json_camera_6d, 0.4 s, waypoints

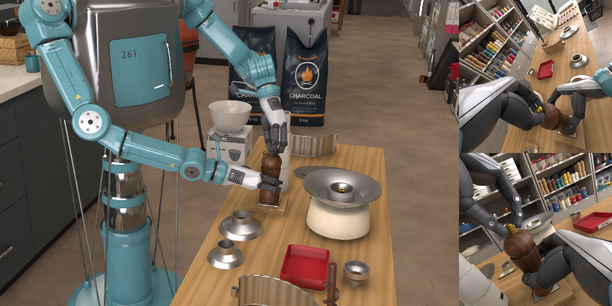R 111 77 1471, 67 16 72, 67 29 -69, 38, tips 15 20 124, 21 73 125, 4 74 125. L 116 -12 1439, -2 92 38, -45 -35 82, 10, tips 15 -35 123, 24 -60 125, 7 -60 125. Base. Camera 1490, 2 -92 -38
{"right": {"position": [0.111, 0.077, 1.471], "rotation": [0.321, -0.943, -0.089, 0.667, 0.291, -0.686], "gripper": 0.038, "thumb": [0.015, 0.020, 0.124], "index": [0.021, 0.073, 0.125], "middle": [0.004, 0.074, 0.125]}, "left": {"position": [0.116, -0.012, 1.439], "rotation": [-0.895, 0.149, -0.420, -0.446, -0.351, 0.824], "gripper": 0.010, "thumb": [0.015, -0.035, 0.123], "index": [0.024, -0.060, 0.125], "middle": [0.007, -0.060, 0.125]}, "base": [0.000, 0.000, 0.000]}

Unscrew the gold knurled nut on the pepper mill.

{"right": {"position": [0.111, 0.077, 1.471], "rotation": [0.321, -0.943, -0.090, 0.667, 0.292, -0.686], "gripper": 0.024, "thumb": [0.016, 0.039, 0.120], "index": [0.020, 0.060, 0.122], "middle": [0.004, 0.066, 0.123]}, "left": {"position": [0.117, -0.012, 1.438], "rotation": [-0.282, 0.362, -0.888, -0.959, -0.123, 0.255], "gripper": 0.000, "thumb": [0.018, -0.051, 0.118], "index": [0.022, -0.052, 0.122], "middle": [0.006, -0.052, 0.121]}, "base": [0.000, 0.000, 0.000]}
